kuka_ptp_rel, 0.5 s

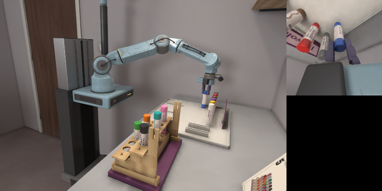R joints -36 66 -44 58 19 82 94, 701 214 110, 0 0 -100, -86 51 0, 25. Torso joints 590. Base. Camera 768 -894 382, -40 87 -28, 90 43 4

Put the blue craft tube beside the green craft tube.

PTP_REL {A1 0.09, A2 -1.79, A3 -0.33, A4 -0.39, A5 -1.90, A6 2.37, A7 -0.76}
GRIP(0.0)
